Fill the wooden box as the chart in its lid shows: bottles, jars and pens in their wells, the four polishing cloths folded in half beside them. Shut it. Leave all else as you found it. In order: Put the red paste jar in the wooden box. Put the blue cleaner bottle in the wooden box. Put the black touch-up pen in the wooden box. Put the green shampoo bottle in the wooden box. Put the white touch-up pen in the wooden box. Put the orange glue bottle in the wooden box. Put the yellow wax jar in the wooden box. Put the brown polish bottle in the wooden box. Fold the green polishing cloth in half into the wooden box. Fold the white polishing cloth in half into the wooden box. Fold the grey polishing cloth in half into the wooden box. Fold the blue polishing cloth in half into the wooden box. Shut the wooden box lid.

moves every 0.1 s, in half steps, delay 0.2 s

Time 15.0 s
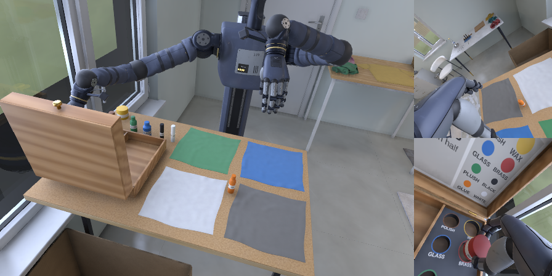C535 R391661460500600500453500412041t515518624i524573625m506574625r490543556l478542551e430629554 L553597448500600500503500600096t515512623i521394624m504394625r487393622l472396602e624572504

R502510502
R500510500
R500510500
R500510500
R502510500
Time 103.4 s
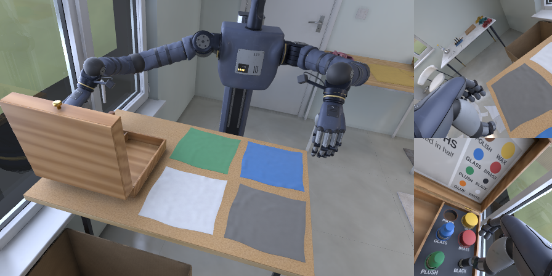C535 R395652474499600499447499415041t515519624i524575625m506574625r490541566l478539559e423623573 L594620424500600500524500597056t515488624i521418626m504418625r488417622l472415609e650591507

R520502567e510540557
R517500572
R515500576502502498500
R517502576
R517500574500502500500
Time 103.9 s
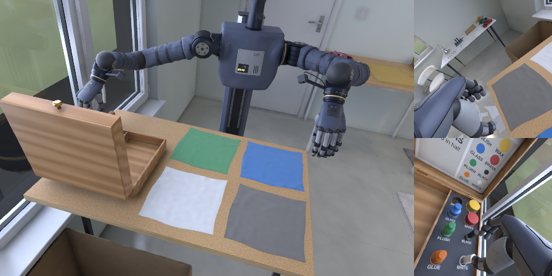C535 R401651494500600500447500416042t515518625i524575626m506575625r490541566l479539560e426633588 L594620424500600500524500597056t515488624i521418626m504418625r488417622l472415609e650591507

R517500576
R517502576502502500500
R516506570
R514516560502502500500
R509528545
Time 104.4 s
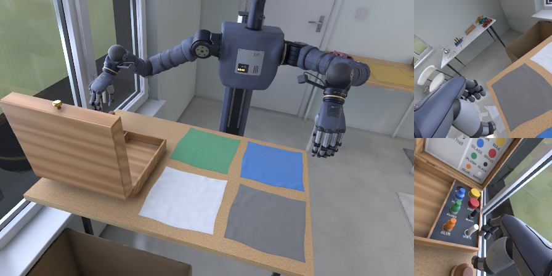C535 R406651512500600499445499416042t515518625i524575626m506575625r490541566l479539560e435646601 L594620424500600500524500597056t515488624i521418626m504418625r488417622l472415609e650591507

R505540524
R502544508
R500536500
R500524500
R500520500
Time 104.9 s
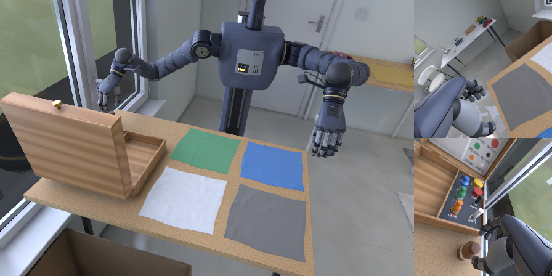C535 R408660520500600500445500417042t515518625i524575626m506575625r490541566l479539560e441652607 L594620424500600500524500597056t515488624i521418626m504418625r488417622l472415609e650591507

R500518500
R500516500
R500510500
R500504500
hold
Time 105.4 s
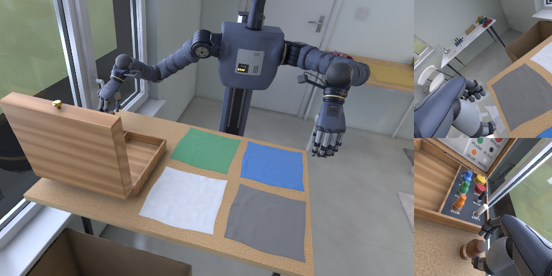C535 R408665520500600500445500417042t515518625i524575626m506575625r490541566l479539560e443654608 L594620424500600500524500597056t515488624i521418626m504418625r488417622l472415609e650591507

Rt500504500i500495500m500497500
Rt500512500i500487500m500489500
Rt500512500i500487500m500488500
Rt500512500i500493500m500488500
Rt500505500i500494500m500495500
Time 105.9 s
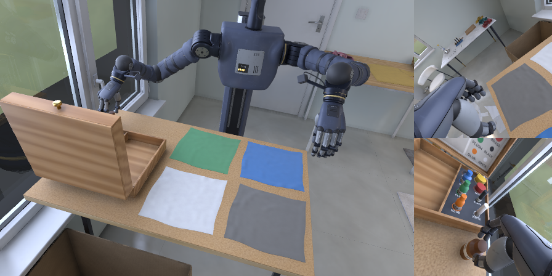C535 R408666520500600500445500417023t515527625i524564626m506566625r490541566l479539560e443654608 L594620424500600500524500597056t515488624i521418626m504418625r488417622l472415609e650591507

Rt500504498i500496499m500499499
Rt501512496i499492497m500495497r500500498l500500498
Rt502520493i498490496m500492496r500500497
Rt502519494i498491497l500500497
Rt501514496i499493498m500494498r500500497
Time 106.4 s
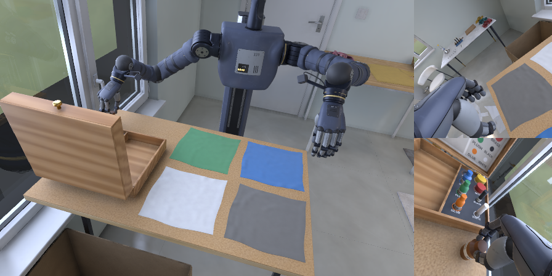C535 R408666520500600500445500417018t515529624i524561625m506564625r490541563l479539557e443654608 L594620424500600500524500597056t515488624i521418626m504418625r488417622l472415609e650591507

Rr500500497l501501497
hold
Rm499493497r500500497l500501498
Rl500500498
R500490502
R500476502t502514496r500501498l500501498e485486499
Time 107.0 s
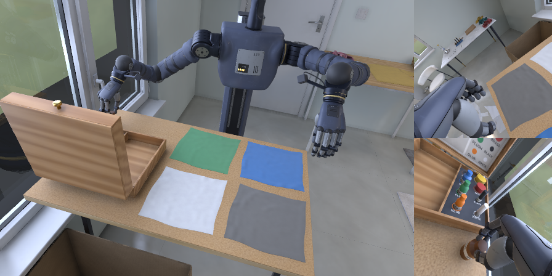C535 R408666520500600500445500417018t515529624i525561626m506564625r490540559l479540554e443654608 L594620424500600500524500597056t515488624i521418626m504418625r488417622l472415609e650591507

R500458500
R500442500
R502432500t501516495i498492497m500493497r499501499l500501499
R502428498t502518494i498491497m500492497
R499430494t502520493i498490496m500491496r499501499
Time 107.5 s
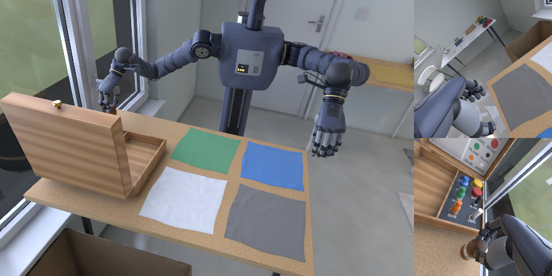C535 R408654520500600500445500417018t516529624i524561626m506564625r490542557l478541552e438649605 L594620424500600500524500597056t515488624i521418626m504418625r488417622l472415609e650591507

R500436488r500501499
R499452474
R498466458
R498482441
R498494431500498500500
